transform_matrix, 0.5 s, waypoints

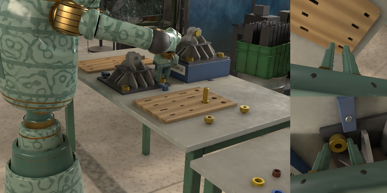R 567 -91 856, 0 26 -97, -100 0 0, 35. L 431 362 984, 0 1 -100, -96 -27 0, 18. Base. Camera -393 -1426 1376, 51 79 -35, 84 -54 2
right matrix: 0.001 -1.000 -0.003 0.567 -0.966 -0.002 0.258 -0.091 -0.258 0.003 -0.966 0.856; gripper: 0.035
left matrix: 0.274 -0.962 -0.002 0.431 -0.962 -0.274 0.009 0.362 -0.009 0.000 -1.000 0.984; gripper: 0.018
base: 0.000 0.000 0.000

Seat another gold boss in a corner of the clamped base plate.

right matrix: 0.001 -1.000 -0.004 0.568 -0.966 -0.002 0.258 -0.092 -0.258 0.003 -0.966 0.854; gripper: 0.025
left matrix: 0.274 -0.962 -0.002 0.430 -0.962 -0.274 0.008 0.362 -0.009 0.000 -1.000 0.985
